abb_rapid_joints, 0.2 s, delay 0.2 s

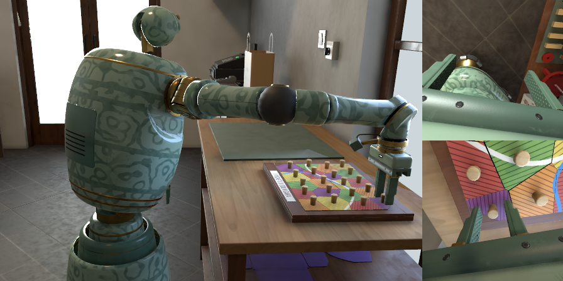R joints 75 102 -67 69 131 -101 -143, 327 -728 841, 0 0 -100, 62 79 0, 36. L joints 0 -1 3 105 35 -107 71, 348 255 491, -1 0 -100, 65 -76 0, 110. Torso joints 169. Base. Camera -627 -1061 1243, 68 68 -28, 71 -71 2
T_ROB_R: MoveAbsJ [74.5,102.1,-67.1,69.4,130.5,-100.9,-142.6], vmax, fine, tool0;
T_ROB_R: g_MoveTo 36.2;
T_ROB_L: MoveAbsJ [0.3,-0.9,3.3,104.9,34.6,-107.4,71.0], vmax, fine, tool0;
T_ROB_L: g_MoveTo 110.0;
Set_torso [169.5];
Set_base [0.0,0.0,0.0];

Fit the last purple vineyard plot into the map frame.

T_ROB_R: MoveAbsJ [74.4,104.1,-63.0,72.0,132.4,-106.1,-138.7], vmax, fine, tool0;
